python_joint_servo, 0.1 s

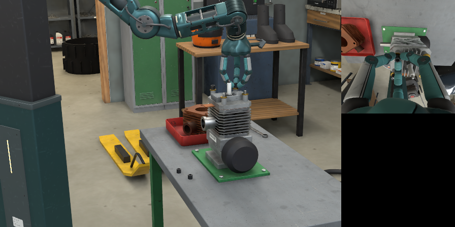R joints 59 41 62 39 -95 104, 408 -412 259, -1 0 -100, -92 -39 1, 12, tips 0 -15 153, 12 7 152, -12 7 153. Torso joints 828. Base. Camera -1030 -1163 664, 78 55 -30, 57 -82 -3
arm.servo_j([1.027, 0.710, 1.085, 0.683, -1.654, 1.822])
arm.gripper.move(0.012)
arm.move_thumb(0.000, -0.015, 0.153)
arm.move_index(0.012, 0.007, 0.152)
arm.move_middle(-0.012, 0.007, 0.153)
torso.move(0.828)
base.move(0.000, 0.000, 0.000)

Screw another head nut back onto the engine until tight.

arm.servo_j([1.033, 0.794, 0.919, 0.710, -1.774, 1.557])
arm.gripper.move(0.000)
arm.move_thumb(0.000, -0.011, 0.151)
arm.move_index(0.007, 0.004, 0.150)
arm.move_middle(-0.007, 0.004, 0.150)
